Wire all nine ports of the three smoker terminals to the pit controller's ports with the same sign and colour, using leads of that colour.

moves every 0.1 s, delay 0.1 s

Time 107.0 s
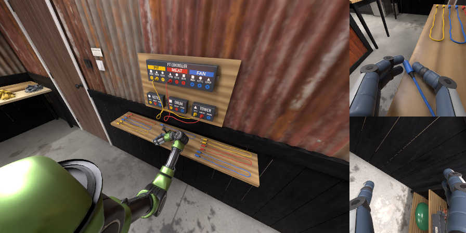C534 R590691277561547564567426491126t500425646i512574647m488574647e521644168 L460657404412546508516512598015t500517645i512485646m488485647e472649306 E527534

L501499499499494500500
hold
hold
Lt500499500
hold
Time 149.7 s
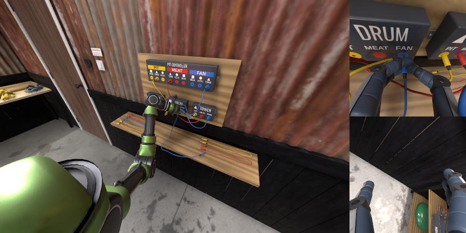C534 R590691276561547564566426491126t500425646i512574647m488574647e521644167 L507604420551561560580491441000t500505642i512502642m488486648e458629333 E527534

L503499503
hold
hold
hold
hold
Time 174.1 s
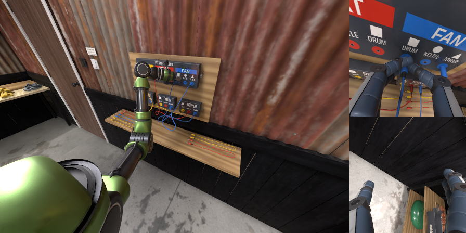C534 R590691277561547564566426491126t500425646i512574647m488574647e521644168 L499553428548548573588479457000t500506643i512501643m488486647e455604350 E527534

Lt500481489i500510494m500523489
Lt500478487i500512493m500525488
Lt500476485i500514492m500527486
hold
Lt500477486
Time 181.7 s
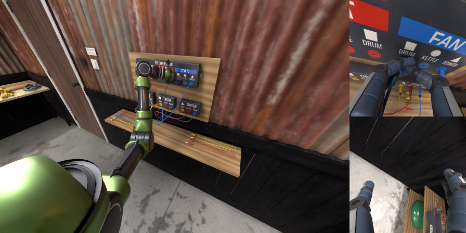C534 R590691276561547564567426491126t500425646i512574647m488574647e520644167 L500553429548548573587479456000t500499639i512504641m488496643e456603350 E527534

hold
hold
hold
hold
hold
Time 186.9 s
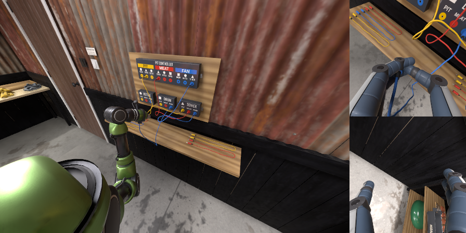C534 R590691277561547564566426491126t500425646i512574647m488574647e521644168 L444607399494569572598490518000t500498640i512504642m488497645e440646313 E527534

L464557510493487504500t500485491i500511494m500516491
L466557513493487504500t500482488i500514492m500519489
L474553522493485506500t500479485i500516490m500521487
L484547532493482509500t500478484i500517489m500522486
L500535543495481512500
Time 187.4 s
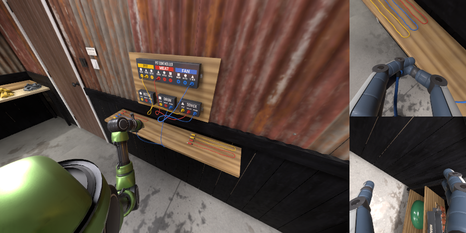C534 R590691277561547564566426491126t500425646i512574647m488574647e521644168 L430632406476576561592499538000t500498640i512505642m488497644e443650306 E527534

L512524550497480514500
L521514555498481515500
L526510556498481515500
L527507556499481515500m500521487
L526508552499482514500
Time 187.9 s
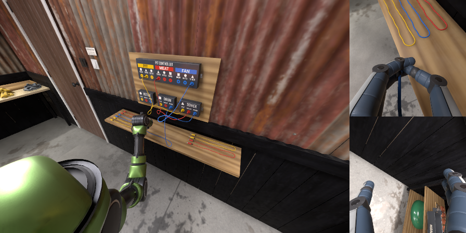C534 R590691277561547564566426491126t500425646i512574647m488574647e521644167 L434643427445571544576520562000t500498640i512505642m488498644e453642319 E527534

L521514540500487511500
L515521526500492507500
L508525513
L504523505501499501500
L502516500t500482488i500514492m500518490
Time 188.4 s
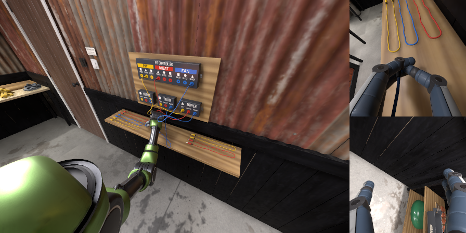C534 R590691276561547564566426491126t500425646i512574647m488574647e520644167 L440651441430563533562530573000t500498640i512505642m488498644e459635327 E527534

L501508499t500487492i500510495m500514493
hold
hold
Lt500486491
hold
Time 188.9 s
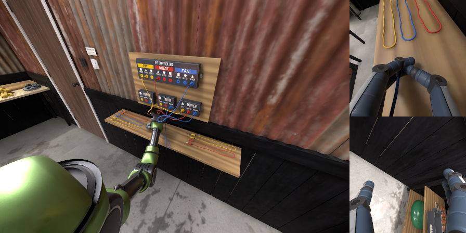C534 R590691276561547564566426491126t500425646i512574647m488574647e521644167 L440654441430563534562529573000t500498640i512504642m488497645e459636326 E527534

hold
L500498499
hold
Lm500515491
L500498499
hold
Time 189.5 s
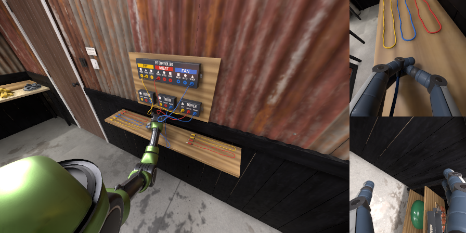C534 R590691276561547564566426491126t500425646i512574647m488574647e521644167 L440654441430563534562529573000t500498640i512504642m488497644e459636326 E527534

Lm500515492
hold
Lt500487493i500479507
hold
Li500474509
Li500474507
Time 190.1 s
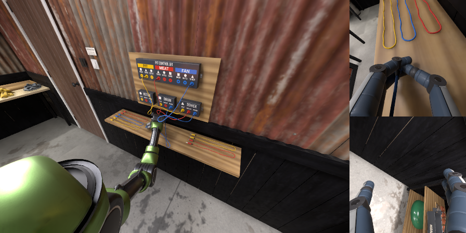C534 R590691276561547564566426491126t500425646i512574647m488574647e521644167 L440654441430563534562529573000t500496640i512495645m488496645e459636326 E527534

Li500473505
Li500472502
Li500472500
Li500472497
Li500473495
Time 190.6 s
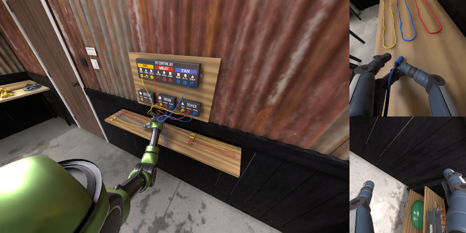C534 R590691276561547564566426491126t500425646i512574647m488574647e521644167 L440654441430563534562529573004t500495639i512451653m488496645e459636326 E527534

Li500478495
Li500487496
hold
hold
Lm500485501
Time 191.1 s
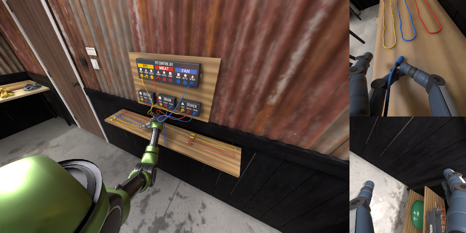C534 R590691276561547564566426491126t500425646i512574647m488574647e521644167 L440654441430563534562529573016t500495639i512427647m488496645e459636326 E527534

Lm500483503
Lm500474507
Lm500474505
Lm500474502
Lm500479499
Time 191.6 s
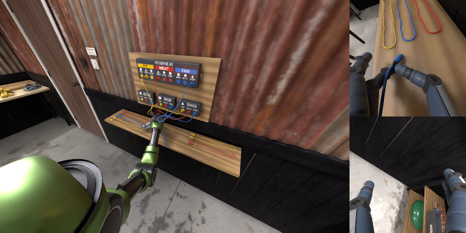C534 R590691276561547564566426491126t500425646i512574647m488574647e521644167 L440654441430563534562529573022t500486634i512426647m488468651e459636326 E527534

Lm500479497
Lm500482496
Lm500487497
hold
hold
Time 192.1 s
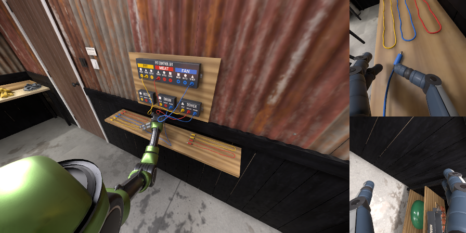C534 R590691276561547564566426491126t500425646i512574647m488574647e521644167 L440654441430563534562529573035t500486633i512426647m488441647e459636326 E527534

hold
L505494495
L511489492
L517484488
L520482487
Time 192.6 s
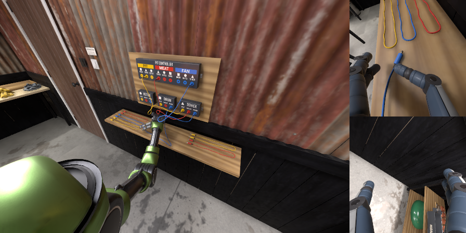C534 R590691276561547564566426491126t500425646i512574647m488574647e521644167 L442652440430563534562529573036t500486633i512426647m488439647e460637326 E527534

L519484487
L516487489
L510491493
hold
hold
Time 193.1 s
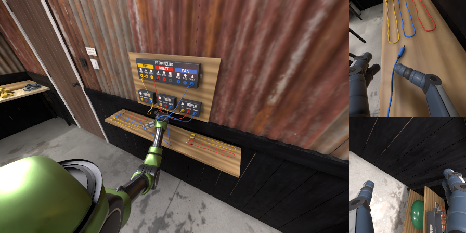C534 R590691276561547564566426491126t500425646i512574647m488574647e521644167 L449647436430563534562529573036t500486633i512426647m488439647e463637324 E527534

hold
hold
L492498487501504501500t500531512i500508500m500508500
L484497475502509502500i500512500m500511500
L473496459503515503500i500511499m500511500
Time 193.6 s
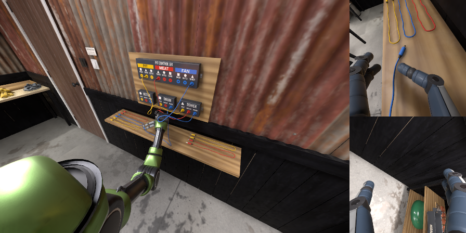C535 R590691276561547564567426491126t500425646i512574647m488574647e520644167 L447646432431562537565529571049t500506643i512434647m488445647e461640321 E527534

L466494449504519504500i500510499m500511500
L462494445504522504500i500511500m500511500
L464495449504523505500i500512500m500511500
L473498469504523505500i500512500m500512500
L484502492504522505500i500511500m500512500
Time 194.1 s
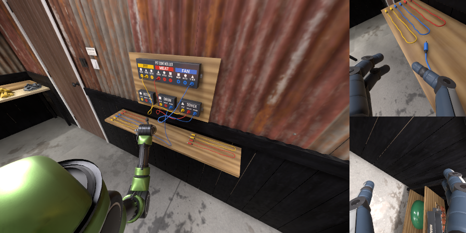C534 R590691277561547564566426491126t500425646i512574647m488574647e521644168 L433645414444556561582530549043t500516645i512451647m488461647e452654298 E527534

L498506520503518504500i500512500m500512500
L507509537503514503500i500512500m500512500
L512509541502510502500i500512500m500513500
L511506533i500512500m500512500
L508502520501503500500i500512500m500506500
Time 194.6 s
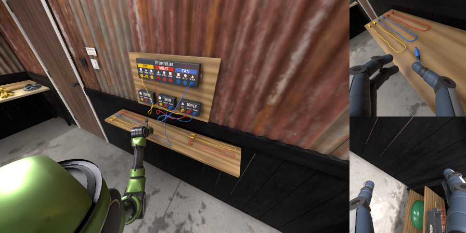C534 R590691277561547564566426491126t500425646i512574647m488574647e521644167 L434648425455551573589532533027t500516645i512466647m488478647e450653300 E527534

Li500512500m500505500
L501499501500501500500i500512500
Lt500496499i500502499m500504499
Lt500489495i500506497m500510496
L500500500t500499500i500502500m500501500
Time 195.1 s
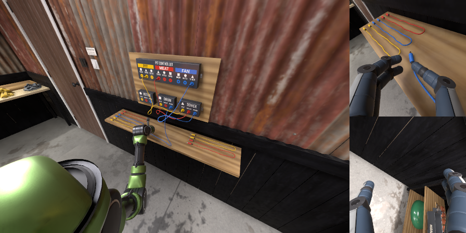C534 R590691277561547564566426491126t500425646i512574647m488574647e521644168 L436648428456551574589532531015t500514645i512480646m488485647e450652304 E527534

L498502506t500504502i500504501m500498501
L496506513500501500500t500507503
L493510521
L491513525500502500500
L492514521
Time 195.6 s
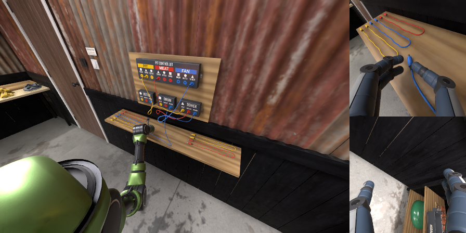C534 R590691277561547564566426491126t500425646i512574647m488574647e521644168 L434651434457551574590532530014t500516646i512484647m488485647e449650307 E527534

L494514514
L498510505
L499505501
L500501499
hold
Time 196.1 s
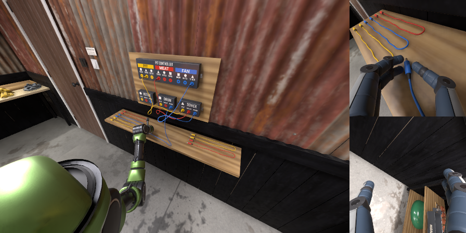C534 R590691277561547564566426491126t500425646i512574647m488574647e521644167 L432656439457551575590532529015t500516646i512484647m488485647e448648310 E527534

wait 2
Lt500496500i500504500m500504500
Lt500495500i500505500m500505500
L499500498t500495500i500505500m500505500
L498499498t500495500i500505500m500506500
L496499495501498501500t500499500i500505500m500502500
L494500492501495501500i500505500
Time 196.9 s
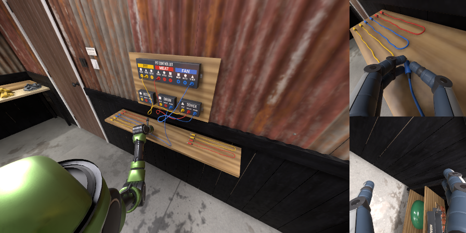C534 R590691277561547564566426491126t500425646i512574647m488574647e521644168 L432656438457551575590532529006t500512646i512489647m488489647e448649310 E527534

L491500487501492501500t500497499i500501500m500503499
L489500483501490500500t500494498i500502499m500506498
L488500481502489500500t500491497i500503498m500508497
L487500480503488499500
L488501481503489499500
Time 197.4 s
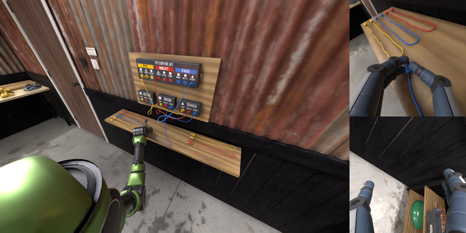C534 R590691277561547564566426491126t500425646i512574647m488574647e521644168 L428656433448549570585532541001t500509646i512495646m488489648e449651304 E527534

L489501483503490499500
L490501486503492499500
L492501489503494499500t500495498m500509497
L494501492502496499500
hold
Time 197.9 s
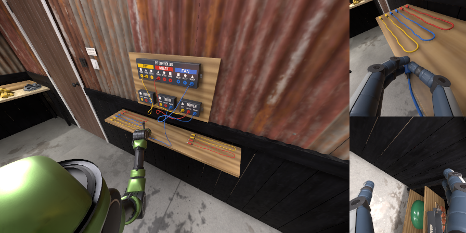C534 R590691277561547564567426491126t500425646i512574647m488574647e521644168 L423656427440547565580529553000t500509645i512496645m488489648e449654300 E527534

hold
hold
hold
L499501499502500498500t500497499m500505498
L499501498504500495500t500499500m500501500
L498502497507500493500t500502500i500498500m500499500
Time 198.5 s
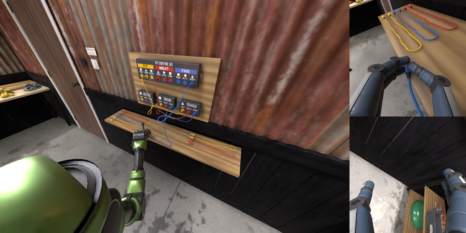C534 R590691277561547564567426491126t500425646i512574647m488574647e521644168 L423656426440546565580527554000t500509646i512496645m488488648e449654299 E527534

L498502497508500492500t500503500i500497500m500497500
L498503497508500492500t500504499i500495500m500496499
L498501498507500493500t500504499i500494500
Lt500504500i500494501m500499499
hold
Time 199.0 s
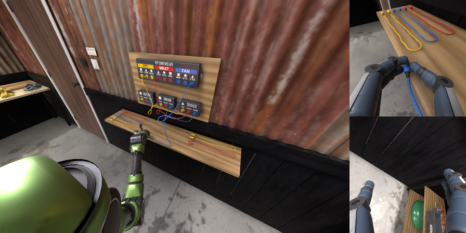C534 R590691277561547564566426491126t500425646i512574647m488574647e521644168 L423657425445546570582513556008t500513645i512492645m488485647e449655295 E527534

Lt500503501i500497502m500501500
Li500498501m500501500
hold
Lt500497501i500504500m500505500
Lt500496500i500505500m500506500
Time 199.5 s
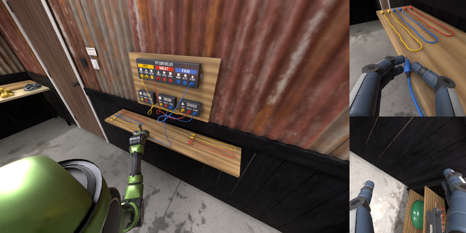C534 R590691277561547564566426491126t500425646i512574647m488574647e521644168 L422657425445546570582511556012t500515645i512487647m488486647e448656295 E527534

Lt500495500i500505500m500506500
Li500505500
Lt500499500i500505500m500501499
Lt500489494i500507496m500511495
Lt500478488i500515492m500520491
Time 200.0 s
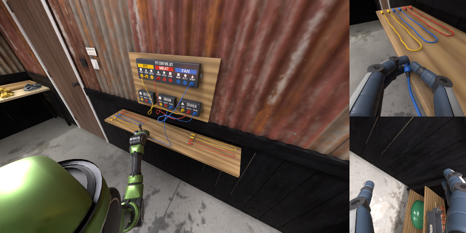C534 R590691277561547564566426491126t500425646i512574647m488574647e521644168 L422657425446546570582511556004t500513646i512494647m488489648e448656295 E527534

Lt500474485i500516490m500523488
Lt500483492i500508496m500520491
L500498499t500492497i500501500m500517492
Lt500493497
hold
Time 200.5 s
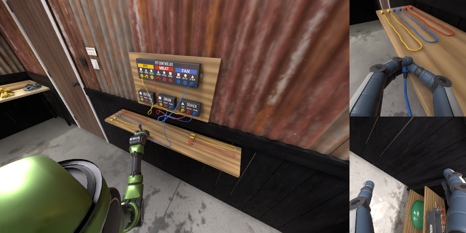C534 R590691277561547564566426491126t500425646i512574647m488574647e521644168 L422657425445546570582511556000t500508644i512500643m488488648e448656295 E527534

hold
hold
L501486498
L503472495500502500500
L514458489500505499500
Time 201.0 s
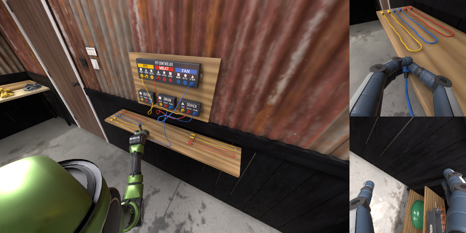C534 R590691277561547564566426491126t500425646i512574647m488574647e521644168 L423653425446546571582511556000t500509644i512500643m488488648e448655295 E527534

L527454481500509499500
L540454475499512498500
L546457472499515498500t500490496i500503499m500518492
L548458472499516498500t500487494i500505497m500521490
L549457474499518498500t500484492i500507496m500523488
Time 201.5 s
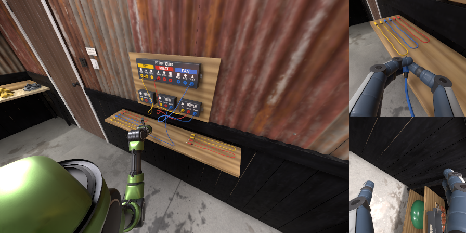C534 R590691277561547564566426491126t500425646i512574647m488574647e521644168 L439635416460548578591509541000t500508644i512501643m488488648e450656294 E527534

L547454478499519497500t500481491i500509495m500525487
L545450482499520497500t500479489i500510494m500528485
L541446486499521497500t500477487i500512493m500530483
L537442490499522497500t500478487
L534439494499523497500m500531483
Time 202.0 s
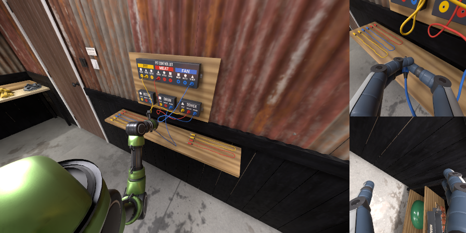C534 R590691277561547564566426491126t500425646i512574647m488574647e521644168 L458614409486550586599506512000t500507643i512503642m488488647e450652304 E527534

L532438496499524497500t500478487
L531437498499524497500
L531437498499524497500
L531437498499524497500
L532437497499524497500t500483491i500507495m500528485
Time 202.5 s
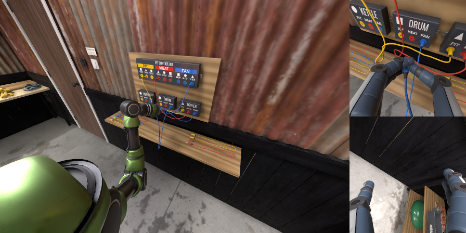C534 R590691277561547564566426491126t500425646i512574647m488574647e521644167 L471590408516551585598502481000t500507643i512503642m488488647e448640322 E527534

L532438499499524496500t500489495i500503498m500523488
L532439502499523496500t500494498i500499500m500520491
L533444510500521497500
L533450520500518498500m500519491
L533461530500515498500
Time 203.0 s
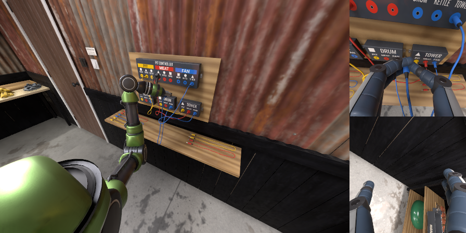C534 R590691276561547564566426491126t500425646i512574647m488574647e521644167 L487563411547551572585497447000t500509644i512501642m488489647e448614345 E527534

L530469536500511498500
L524479534500507498500t500488495i500503499m500521490
L518486528500504499500t500485493i500506497m500523488
L510493517t500482491i500508496m500525486
L504496507501501500500t500484492i500506497m500525487
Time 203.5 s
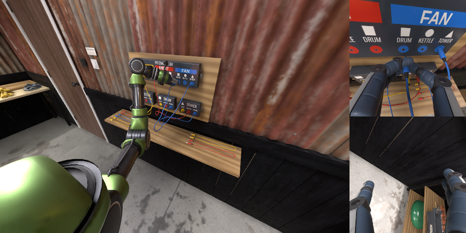C534 R590691276561547564566426491126t500425646i512574647m488574647e521644167 L497554424556550566578495438000t500509644i512502642m488489647e452599351 E527534

L501498501t500490496i500501499m500521490
Lt500492497i500499500m500519491
hold
hold
hold
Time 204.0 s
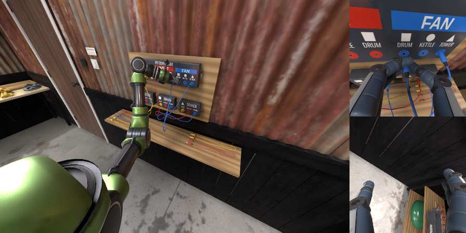C534 R590691276561547564566426491126t500425646i512574647m488574647e521644167 L497554425556550566578495437000t500509645i512501642m488489647e452599351 E527534

hold
L501500498
hold
hold
hold
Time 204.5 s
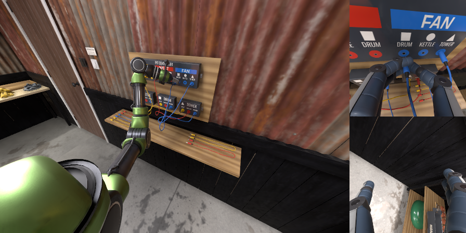C534 R590691276561547564566426491126t500425646i512574647m488574647e521644167 L497554425556550566578495437000t500509645i512501642m488489647e452599351 E527534

hold
hold
L500498498
hold
hold
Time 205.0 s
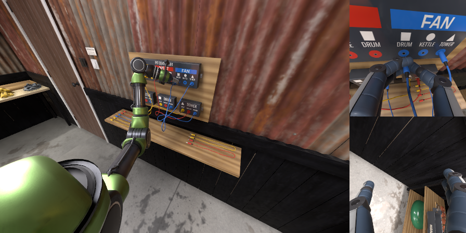C534 R590691276561547564566426491126t500425646i512574647m488574647e521644167 L497554425556550566578495437000t500509645i512501642m488489647e452599351 E527534

L501499499501498500500
L501499500502497499500
L501499500502496499500
L501498501502496498500
L502498501502497499500
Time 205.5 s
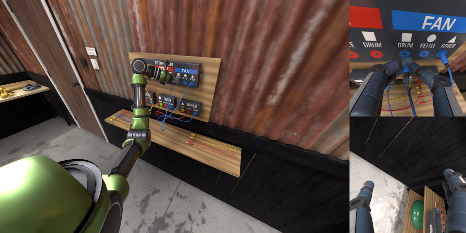C534 R590691276561547564566426491126t500425646i512574647m488574647e521644167 L498554425554548569580496440000t500509645i512501642m488489647e453600351 E527534

L502499502
L503499502501499500500
L502499503
L502499503
L502499503
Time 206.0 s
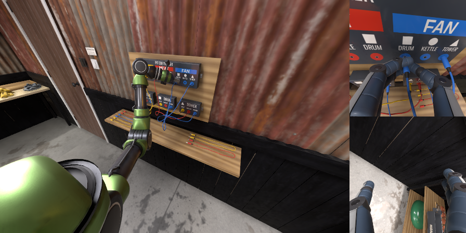C534 R590691276561547564566426491126t500425646i512574647m488574647e521644167 L498554427553547571581496442000t500509645i512501642m488489647e454601351 E527534

Lt500490496i500502499m500521489
Lt500487494i500504498m500523488
Lt500484493i500507497m500525487
Lt500481490i500508495m500526485
Lt500478489i500509495m500528484
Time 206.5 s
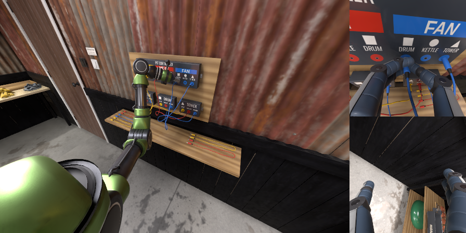C534 R590691277561547564566426491126t500425646i512574647m488574647e521644168 L499554428553547571581496442000t500509645i512503642m488490647e454600351 E527534

Lt500476487i500511494m500530482
L502499501
L502499502i500510494m500531482
hold
hold
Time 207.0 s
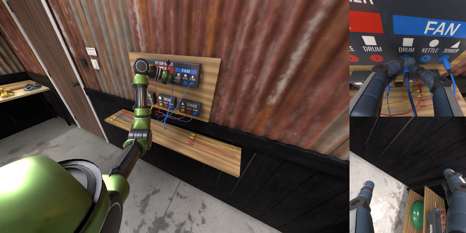C534 R590691277561547564566426491126t500425646i512574647m488574647e521644168 L499554428553547571581496442000t500509644i512505641m488490647e454600351 E527534

hold
L502500502t500474485i500511493m500533480
L504501504t500472483i500513492m500534479
L505501506i500513491m500535478
L505501506t500472483
L505501506
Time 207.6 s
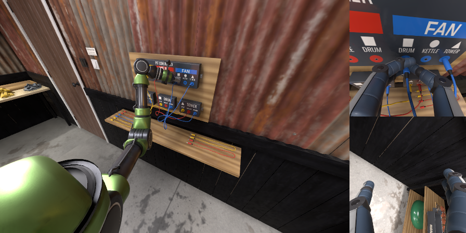C534 R591691277561547564566426491126t500425646i512574647m488574647e521645168 L499554429553547571581496442000t500508644i512505641m488490647e455600352 E527534

L506502507
hold
hold
Lt500469479m500530484
hold
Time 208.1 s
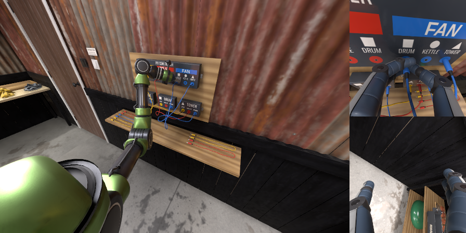C534 R591691277561547564566426491126t500425646i512574647m488574647e521645169 L500554430553547571581496442000t500508644i512506641m488490646e455600352 E527534

hold
L505501505t500471480m500532482
hold
hold
hold
